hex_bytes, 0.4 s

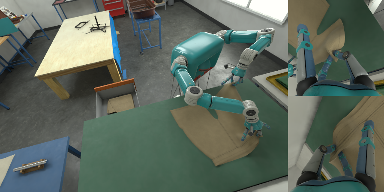R 577 832 341, 42 85 -32, -13 40 91, 1, tips 0 -6 123, 84 0 118, 0 8 122, -75 0 122. L 553 745 691, -17 97 -15, -23 11 97, 1, tips 0 -1 121, 85 0 118, 0 -15 122, -83 0 119. Base. Camera 1190, -9 76 65, 99 12 0

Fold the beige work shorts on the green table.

8FF7AD721829798802FFF800800800800800800800800800800800800A5E7E87827EF81A814FFF800800800800800800800800800800800800800800800
